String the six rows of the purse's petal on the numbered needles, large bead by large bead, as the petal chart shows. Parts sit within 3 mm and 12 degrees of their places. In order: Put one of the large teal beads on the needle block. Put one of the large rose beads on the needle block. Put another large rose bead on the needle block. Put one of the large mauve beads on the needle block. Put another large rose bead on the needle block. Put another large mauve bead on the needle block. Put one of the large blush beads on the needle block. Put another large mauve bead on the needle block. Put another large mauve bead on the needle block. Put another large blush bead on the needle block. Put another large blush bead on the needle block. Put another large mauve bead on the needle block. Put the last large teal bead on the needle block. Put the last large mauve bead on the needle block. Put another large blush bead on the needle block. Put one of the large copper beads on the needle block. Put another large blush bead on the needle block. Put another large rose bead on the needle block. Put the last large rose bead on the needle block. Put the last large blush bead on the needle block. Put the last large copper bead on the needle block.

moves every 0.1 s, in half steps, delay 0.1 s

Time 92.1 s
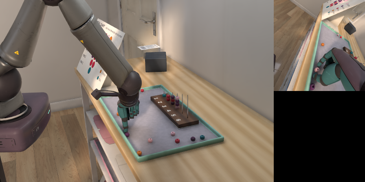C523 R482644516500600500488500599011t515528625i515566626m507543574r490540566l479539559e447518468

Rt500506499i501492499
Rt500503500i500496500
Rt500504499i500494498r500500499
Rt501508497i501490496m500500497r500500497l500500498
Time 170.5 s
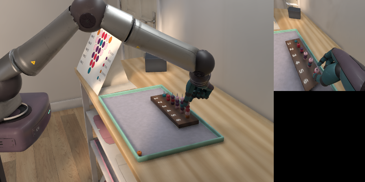C523 R539625523468592521554500584013t515527625i515566625m506543573r490540564l478541558e467537475

R490436492500498498500e478468509
R480416482498494498500m500501501l500499501
R457426461496482494500
R434454438494470490500
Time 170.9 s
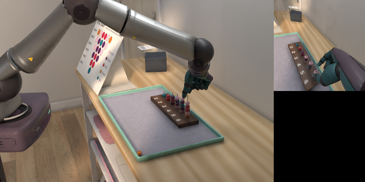C523 R537615521469593520552500585013t515527625i515567625m506543574r490540566l479539559e463532476

R420486424494462486500
R418508424494458484500l501500500
R422520430494456484500
R426528434494456482500
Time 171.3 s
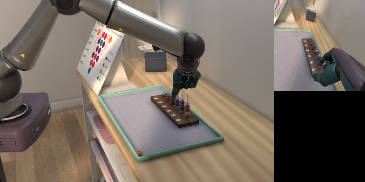C523 R525613509474596510533500594013t515527625i515567625m506544574r490540566l479539559e455524471

R430530436496456482500
R430534438498458482500
R432536438498456482500
R432540438500456482500
